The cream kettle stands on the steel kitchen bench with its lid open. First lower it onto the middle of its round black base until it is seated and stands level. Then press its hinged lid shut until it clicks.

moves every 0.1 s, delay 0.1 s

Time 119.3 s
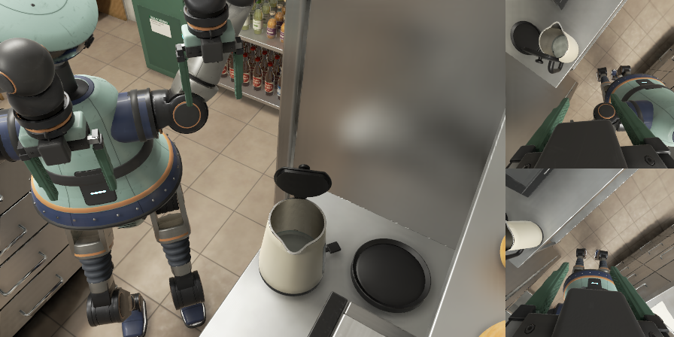C549 R434634355500600499403499477080e373599382 L485628405500600500403500476080e496603466

hold
R500497500 L500497500
R500491500e500491500 L500491500e500491500
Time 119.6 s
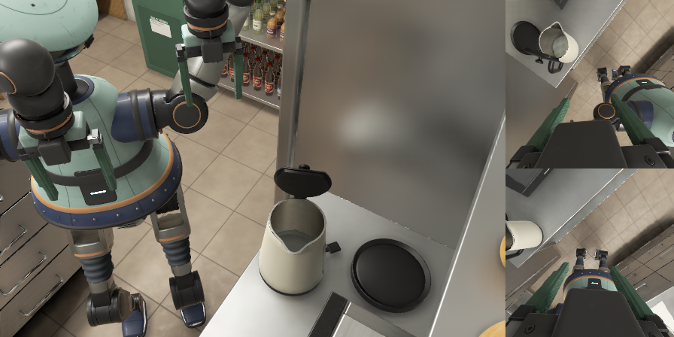C549 R434634355500600499403500477080e373599382 L485627405500600500403500476080e496603465

R500483500e500482500 L500483500e500482500
R500477500e501478500 L500477500e500478500
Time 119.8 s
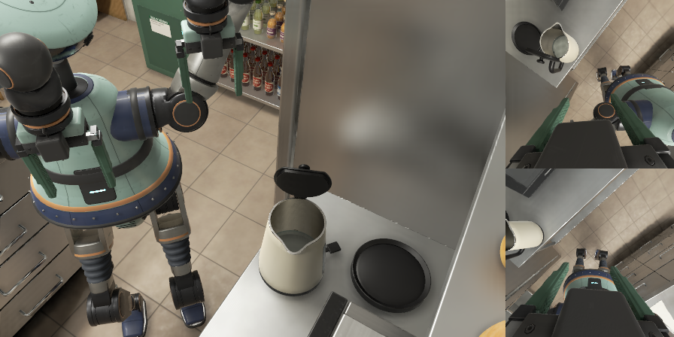C549 R434632355500600499403499477080e373598382 L485625405500600500403500476080e496602465

R500475500e502480500 L500475500e499478499
R500477500e501480500 L500477500e499479499
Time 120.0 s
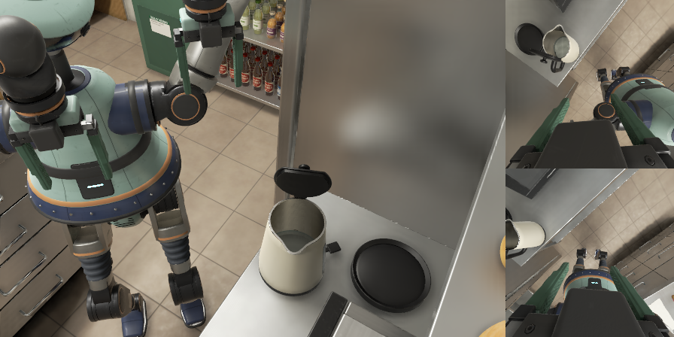C549 R434625355500600499403500477080e373591382 L485618405500600500403500476080e496594465

R500479500e500479500 L500479500e500479500
R500479500e500479500 L500480500e500479500
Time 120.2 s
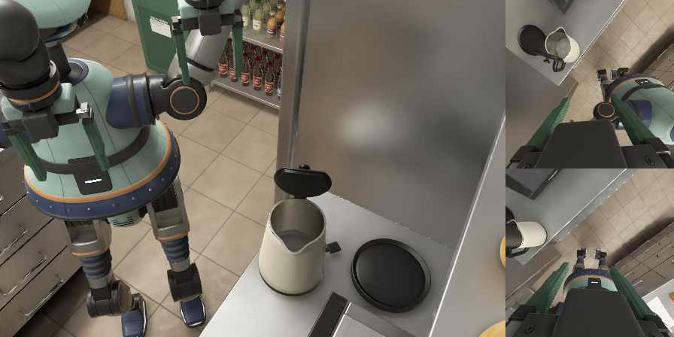C549 R434621355500600499403499477080e373588382 L485615405500600500403500476080e496592465

R500480500e500479500 L500480500e500479500
R500485500e498479500 L500485500e502482502
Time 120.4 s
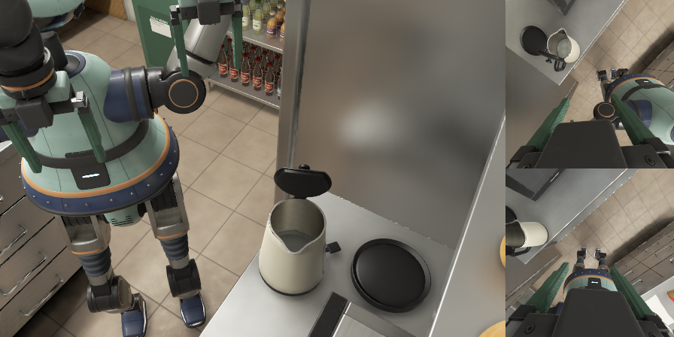C549 R434616355500600499403500477080e373584382 L485610405500600500403500476080e496587465

Re497486500 L500493500e502489502
hold
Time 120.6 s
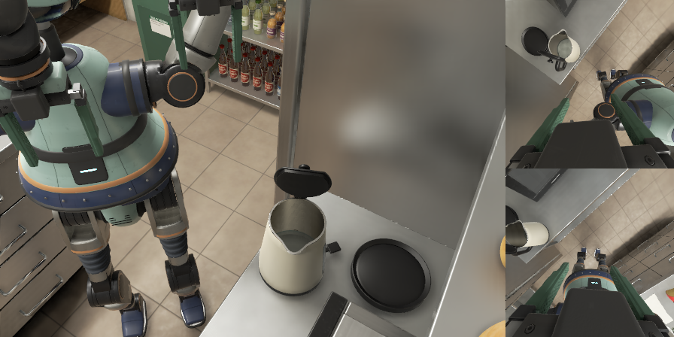C549 R434614355500600499403499477080e373578382 L485607405500600500403500476080e496582466

hold
hold
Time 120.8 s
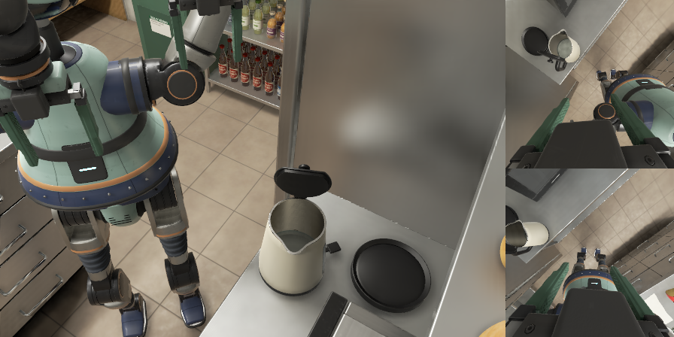C549 R434614355500600499403499477080e373578382 L485607405500600500403500476080e496582466

hold
L512508498502488504500e510505499
L526519497504474509500e525514497
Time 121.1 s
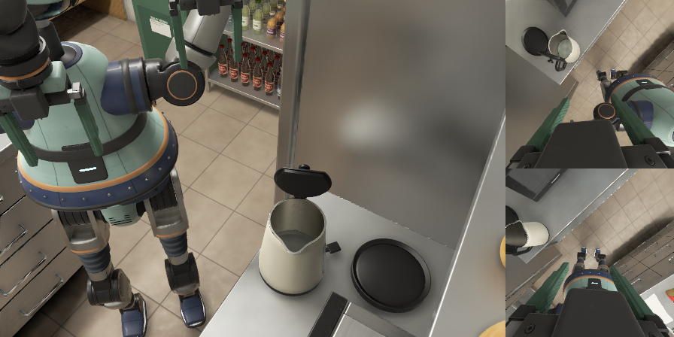C549 R434614355500600499403500477080e373578382 L485607405500600500403500476080e496583466

L541528498505461510500e528519502
L553532501506451508500e520518508
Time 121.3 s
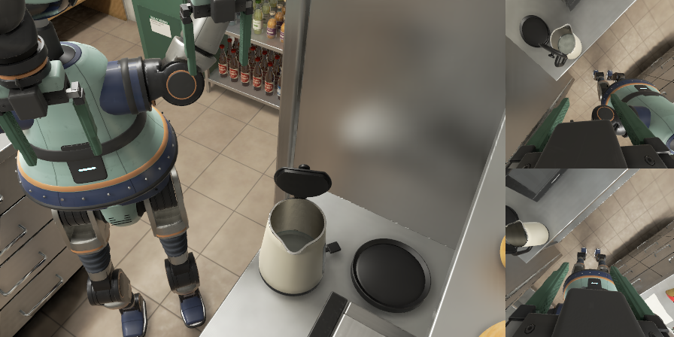C549 R434614355500600499403500477080e373578382 L490611404493600502409495459080e501585465

L557531506507449505500e510513510
L558530510509448503500e504508507
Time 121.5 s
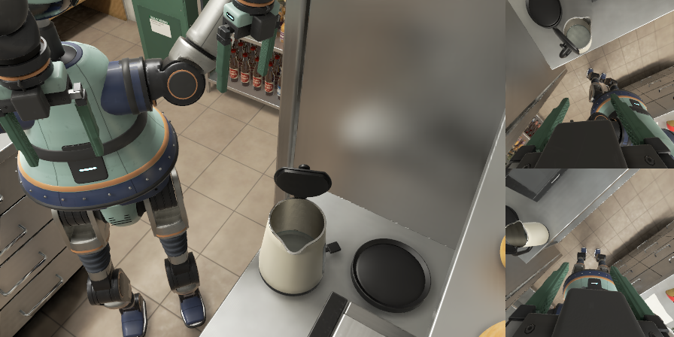C549 R434614355500600499403499477080e372578382 L505620405484599503437492423080e507591467

L559530512510449502500e501504503
L558531514511449502500e502501498
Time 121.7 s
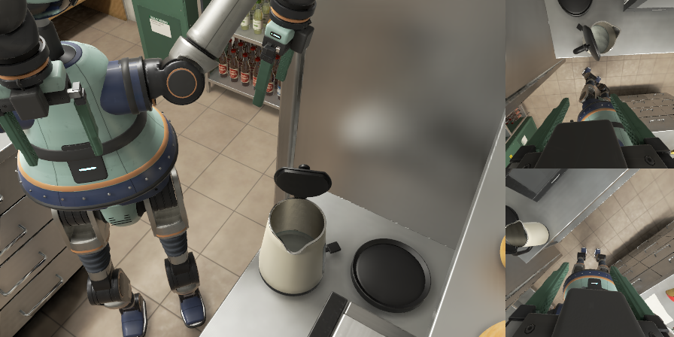C549 R434614355500600499403500477080e372578382 L514625406481598503462495408080e507591468

L554531514511449503500e504500494
L549531513510450504500e506500491
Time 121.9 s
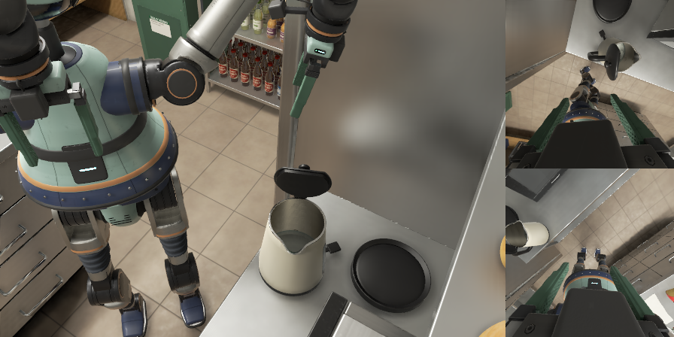C549 R434614355500600499403500477080e373578382 L526632409477597503499503400080e508592468

L545533511509450504500e508502491
L540535508508449504500e509504492
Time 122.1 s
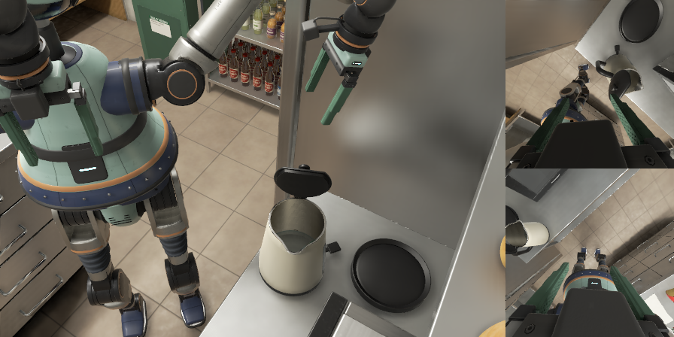C549 R434614355500600499403500477080e373578382 L537639412472596501536512407080e510592466

L534537505507449504500e507504495
L529538504506449504500e505504497
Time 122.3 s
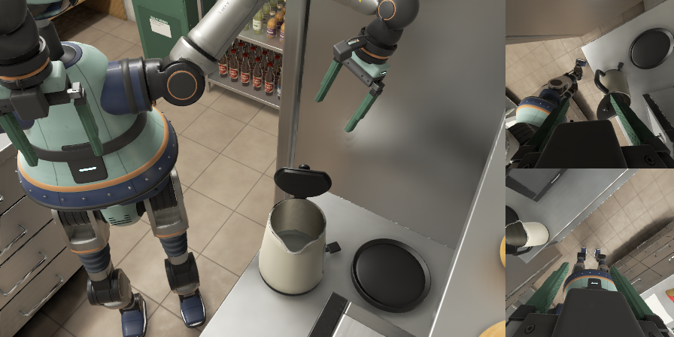C549 R434614355500600499403500477080e373578382 L545647414469595496567519428080e512593464

L523540502506449504500e502502499
L518542501507448504500e500500499
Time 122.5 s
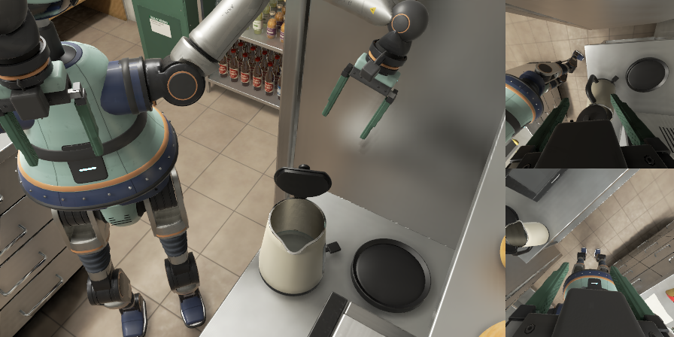C549 R434614355500600499403500477080e373578382 L552655415468594489588525459080e513594463

L510543499508448504500e498496497
R500500500 L504544499508448505500e497493493
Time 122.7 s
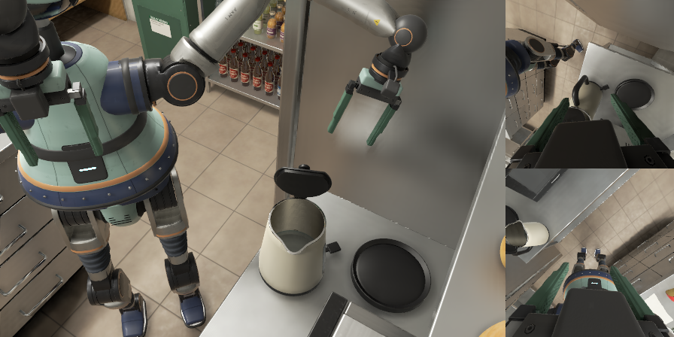C549 R434614355500600499403500477080e373578382 L556664415470594482595530497080e514595462

L498543499509447507500
L493542499509447510500
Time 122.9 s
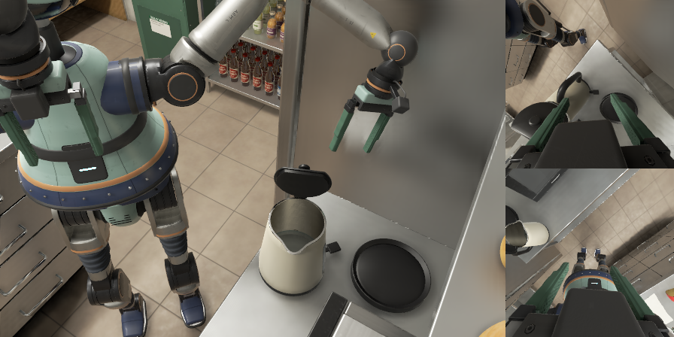C549 R434614355500600499403500477080e373578382 L557676415476594476584533544080e513593460

L487541498508447513500
L483538498506447515500
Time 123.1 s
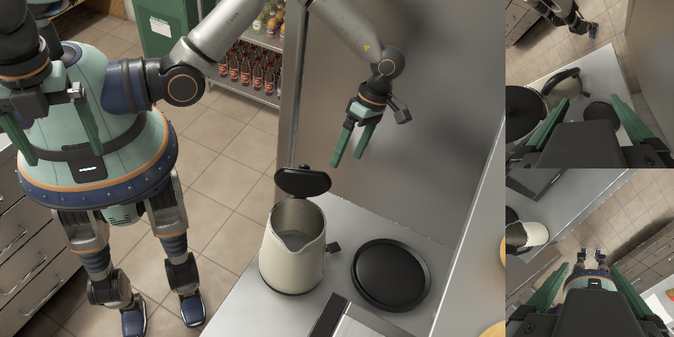C549 R434614355500600499403500477080e373578382 L555685414478594473557535574080e514592457

L479535499504447517500
L476530499502448518500e501500496
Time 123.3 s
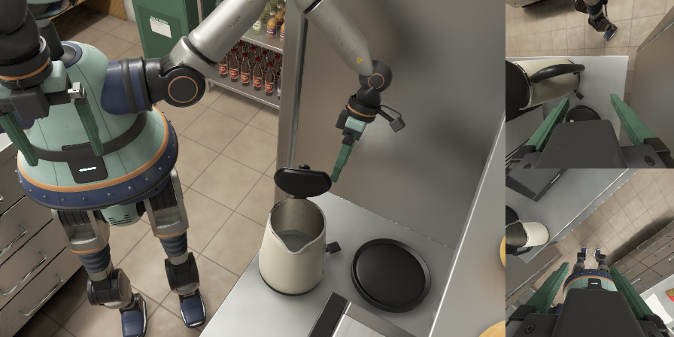C549 R434614355500600499403499477080e373578382 L552692414478593469529536589080e514592456

L475524500500448519500
L475518500499448519500
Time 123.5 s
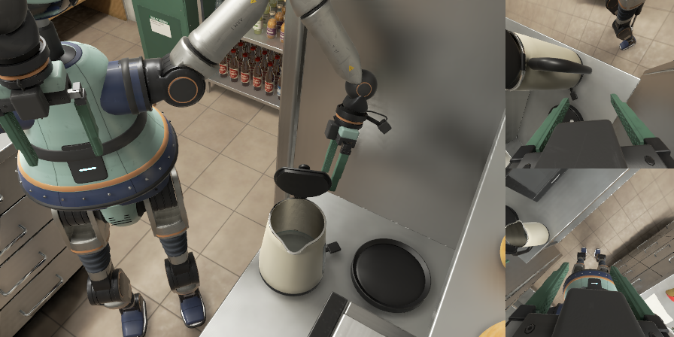C549 R434614355500600499403499477080e373578382 L545700414480589460477535591080e514592456

L476510499498451518500
L478503500499453517500
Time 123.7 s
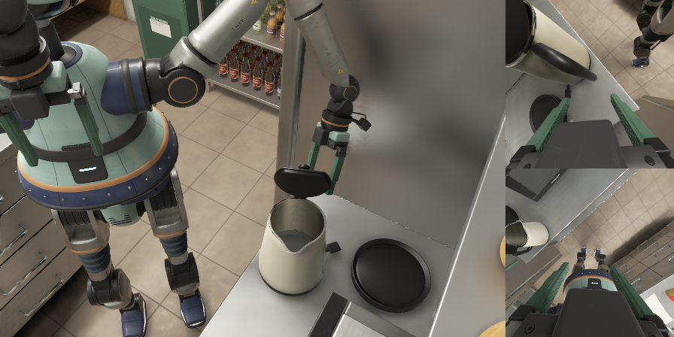C549 R434614355500600499403499477080e373578382 L540703413484586452440530574080e513592459

L482495500501458517500
L485489499503465517500
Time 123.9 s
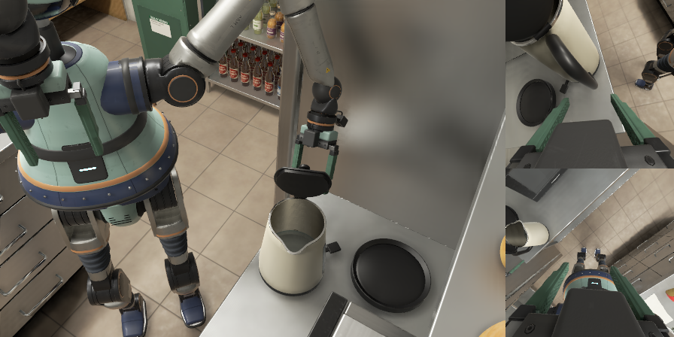C549 R434614355500600499403499477080e373578382 L536704413490584447420524555080e511591460

L489487498503475516500
L494489497503484513500
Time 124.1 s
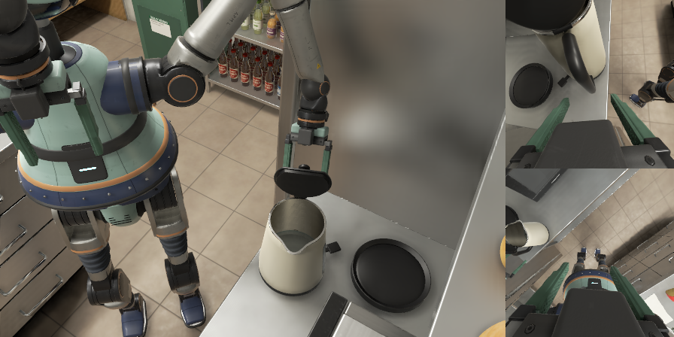C549 R434614355500600499403499477080e373578382 L533701413494584446406512531080e508587459

L498494498502493507500
L500498499501498502500
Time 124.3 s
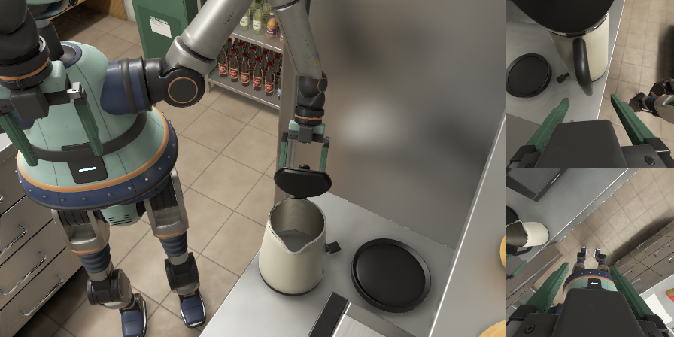C549 R434614355500600499403499477080e373578382 L532698413492585448401501517080e506584453

hold
hold
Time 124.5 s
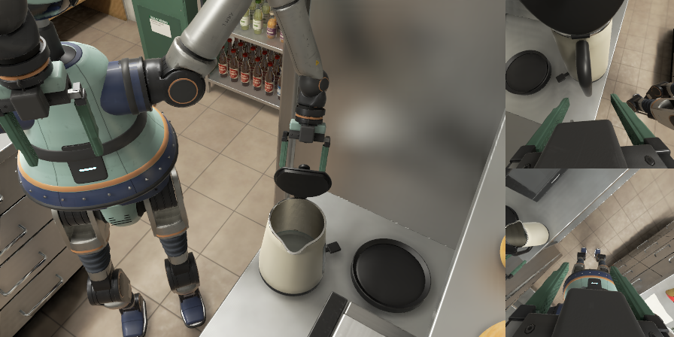C549 R434614355500600499403499477080e373578382 L532698412492585448401500516080e506584453

L498504490500501500460
L497508478501501500500
